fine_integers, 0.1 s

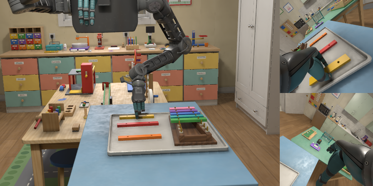R 625 -28 498, 0 0 -100, 100 0 0, 96, tips 15 -12 123, 21 106 124, 4 106 125, -13 107 122. L 229 140 23, 1 1 -100, -100 1 -1, 13, tips 15 -26 124, 15 -65 126, 6 -43 74, -10 -40 66. Camera 1924 67 555, -97 5 -24, 6 100 -2
62508,-2764,49760,-22215,-22214,-7,9600,1493,-1202,12307,2112,10563,12425,394,10632,12533,-1255,10667,12163,22898,13991,2320,-22053,22261,-14,1319,1507,-2587,12438,1529,-6491,12579,603,-4321,7414,-987,-4037,6561

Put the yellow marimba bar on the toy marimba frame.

62497,-2768,49759,-22215,-22213,-5,9600,1492,-1200,12307,2112,10562,12425,393,10631,12533,-1256,10666,12164,22846,13980,2279,-22057,22272,3,0,1507,-3087,12338,1529,-5891,12479,583,-4331,7351,-985,-4037,6571
